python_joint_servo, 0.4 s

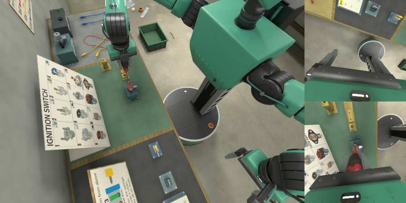R joints 118 42 -104 113 111 -87 166, 505 -169 211, 0 0 -100, -99 14 0, 32. L joints 9 105 14 126 116 -99 39, 371 423 255, 0 0 -100, 0 -100 0, 110. Torso joints 580. Base. Camera 631 279 765, -24 -37 -90, -87 49 3
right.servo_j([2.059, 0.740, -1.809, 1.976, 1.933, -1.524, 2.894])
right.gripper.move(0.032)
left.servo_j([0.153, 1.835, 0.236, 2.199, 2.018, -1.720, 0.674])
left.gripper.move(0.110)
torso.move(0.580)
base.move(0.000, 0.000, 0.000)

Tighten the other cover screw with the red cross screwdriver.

right.servo_j([2.064, 0.739, -1.798, 1.968, 1.942, -1.538, 2.863])
right.gripper.move(0.007)
left.servo_j([0.156, 1.834, 0.236, 2.199, 2.019, -1.721, 0.674])
